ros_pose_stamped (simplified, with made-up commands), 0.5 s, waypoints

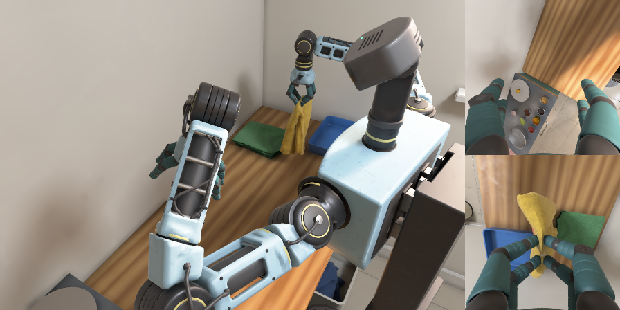R 496 -366 288, 0 0 -100, 94 35 0, 1, tips 17 -10 128, 19 7 127, -19 8 128, -19 -8 128. L 298 312 491, 42 3 -91, -75 -56 -37, 112, tips 19 66 131, 19 -66 131, -19 -66 131, -19 67 131. Base. Camera -160 620 987, 56 -53 -63, -71 -70 -4
right_pose: {position: {x: 0.4959, y: -0.3656, z: 0.2881}, orientation: {x: -0.571, y: -0.821, z: -0.001, w: 0.001}}
right_gripper: {position: 0.0012}
right_thumb: {thumb_x: 0.0175, thumb_y: -0.0104, thumb_z: 0.1281}
right_index: {index_x: 0.0186, index_y: 0.0070, index_z: 0.1270}
right_middle: {middle_x: -0.0186, middle_y: 0.0078, middle_z: 0.1276}
right_ring: {ring_x: -0.0186, ring_y: -0.0082, ring_z: 0.1282}
left_pose: {position: {x: 0.2979, y: 0.3117, z: 0.4914}, orientation: {x: -0.863, y: 0.456, z: -0.185, w: 0.114}}
left_gripper: {position: 0.1117}
left_thumb: {thumb_x: 0.0191, thumb_y: 0.0655, thumb_z: 0.1309}
left_index: {index_x: 0.0186, index_y: -0.0658, index_z: 0.1311}
left_middle: {middle_x: -0.0186, middle_y: -0.0662, middle_z: 0.1309}
left_ring: {ring_x: -0.0186, ring_y: 0.0666, ring_z: 0.1313}
base: {forward: 0.0000, left: 0.0000, turn_left: 0.000}

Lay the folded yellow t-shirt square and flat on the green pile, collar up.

right_pose: {position: {x: 0.5103, y: -0.4127, z: 0.2860}, orientation: {x: -0.615, y: -0.789, z: 0.001, w: -0.003}}
right_gripper: {position: 0.0000}
right_thumb: {thumb_x: 0.0183, thumb_y: 0.0139, thumb_z: 0.1136}
right_index: {index_x: 0.0186, index_y: -0.0260, index_z: 0.1011}
right_middle: {middle_x: -0.0186, middle_y: -0.0267, middle_z: 0.1005}
right_ring: {ring_x: -0.0186, ring_y: 0.0276, ring_z: 0.0999}
left_pose: {position: {x: 0.2978, y: 0.3118, z: 0.4914}, orientation: {x: -0.863, y: 0.456, z: -0.185, w: 0.114}}
left_thumb: {thumb_x: 0.0190, thumb_y: 0.0657, thumb_z: 0.1309}
left_index: {index_x: 0.0186, index_y: -0.0660, index_z: 0.1314}
left_middle: {middle_x: -0.0186, middle_y: -0.0656, middle_z: 0.1312}
left_ring: {ring_x: -0.0186, ring_y: 0.0665, ring_z: 0.1314}
